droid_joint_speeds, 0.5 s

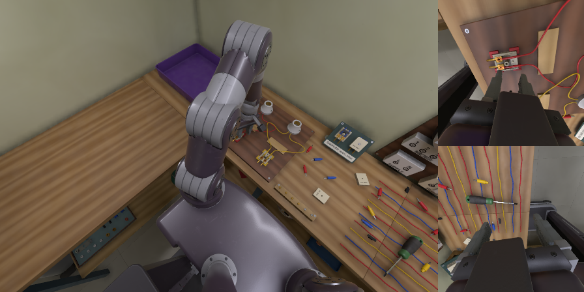R joints 40 7 36 91 0 45 42, 347 -428 171, 1 0 -100, -99 -13 -1, 94. L joints 18 29 25 107 3 22 48, 385 289 46, -4 -3 -100, 93 -36 -2, 38. Torso joints 700. Base. Camera -12 46 744, 34 34 -88, 71 -70 0

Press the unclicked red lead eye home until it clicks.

[0.00, 0.00, 0.00, 0.00, 0.00, 0.00, 0.00, 0.00, -0.01, 0.02, 0.01, -0.01, 0.00, -0.02, 0.15, 0.60, 0.000, 0.000, 0.000, 0.000]
